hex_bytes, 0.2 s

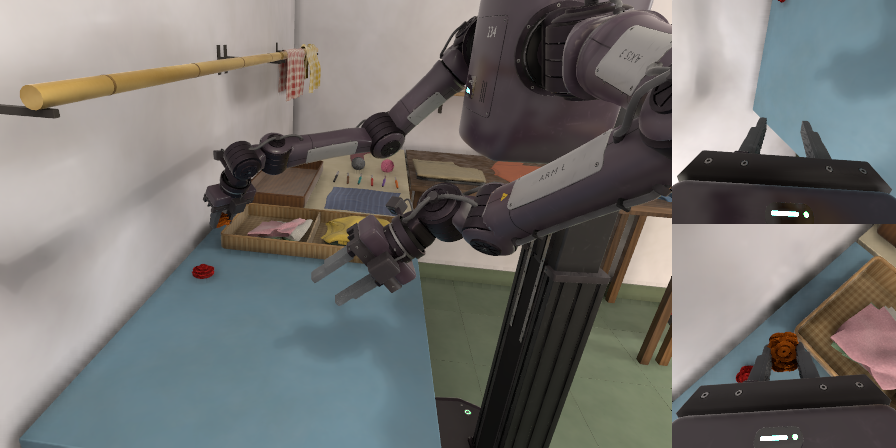R -263 444 992, -35 87 35, 70 0 71, 32. L 13 359 575, -75 66 5, 66 74 11, 49. Base. Camera 547, 2 40 91, 100 -6 0

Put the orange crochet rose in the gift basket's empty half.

85289782783E802795B9D8008008008008008008E5800800800
